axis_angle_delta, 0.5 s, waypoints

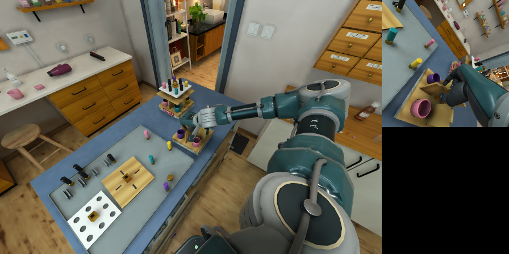R 528 -355 139, 14 -21 -97, 96 28 7, 9, tips 15 30 124, 16 65 125, 7 44 71, -10 41 63, -22 40 56. Base. Head -39 48. Camera 157 -56 715, 50 -42 -76, -63 -78 2

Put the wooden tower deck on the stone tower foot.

position: 0.0 0.0 4.9; rotation: -0.02 1.00 0.01 0.4; gripper: 1.0; thumb: 0.0 0.0 0.0; index: -0.1 0.0 0.0; middle: 0.0 0.0 0.3; ring: 0.0 0.0 0.3; little: 0.0 0.0 0.3
base: 0.0 0.0 0.0
